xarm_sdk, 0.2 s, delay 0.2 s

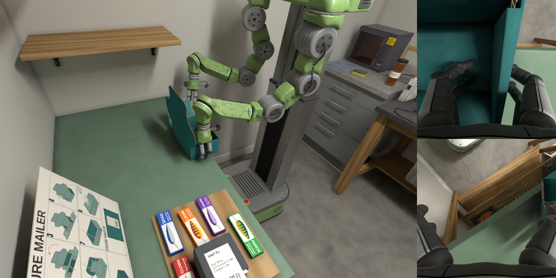R 378 -263 855, 20 27 -94, 42 84 33, 126, tips 19 -101 127, 18 102 128, -18 101 130, -18 -102 129. L 492 111 836, 1 -4 -100, 1 100 -4, 43, tips 19 30 147, 18 -29 146, -18 -30 147, -18 30 146. Base. Camera 831 803 1550, -37 -68 -64, -89 44 4
right.set_servo_cartesian([378.0, -263.5, 855.0, 160.8, 3.0, 152.3])
right.set_gripper_position(850)
right.move_thumb(18.8, -100.7, 127.3)
right.move_index(18.4, 102.5, 128.4)
right.move_middle(-18.4, 100.8, 129.8)
right.move_ring(-18.4, -102.2, 128.6)
left.set_servo_cartesian([492.3, 111.2, 836.2, -177.5, 0.8, 179.6])
left.set_gripper_position(289)
left.move_thumb(18.5, 29.9, 146.7)
left.move_index(18.4, -29.1, 146.1)
left.move_middle(-18.4, -29.7, 146.6)
left.move_ring(-18.4, 30.4, 146.4)
base.move(0.0, 0.0, 0.0)

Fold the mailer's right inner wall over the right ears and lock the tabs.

right.set_servo_cartesian([393.9, -244.2, 896.8, 169.3, 6.9, 161.5])
right.move_thumb(18.8, -100.0, 128.0)
right.move_index(18.4, 101.9, 128.8)
right.move_middle(-18.4, 103.7, 127.3)
right.move_ring(-18.4, -101.5, 129.1)
left.set_servo_cartesian([487.4, 114.5, 817.3, -179.7, 0.4, 179.9])
left.set_gripper_position(329)
left.move_thumb(18.5, 29.4, 146.7)
left.move_index(18.4, -34.7, 150.0)
left.move_middle(-18.4, -30.7, 147.6)
left.move_ring(-18.4, 30.1, 147.0)
